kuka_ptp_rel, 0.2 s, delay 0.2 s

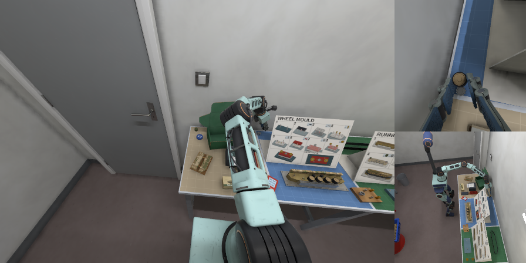R joints -11 78 -54 57 35 43 43, 730 -269 92, 21 -48 -85, -91 -41 0, 27. Torso joints 410. Base. Head 6 46. Camera 1 143 748, 69 7 -72, 10 -100 0

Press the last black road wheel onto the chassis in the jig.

PTP_REL {A1 -3.55, A2 -5.05, A3 -0.40, A4 5.44, A5 -0.67, A6 0.37, A7 -2.43}
GRIP(0.9)
SET_torso({t1 -0.9})
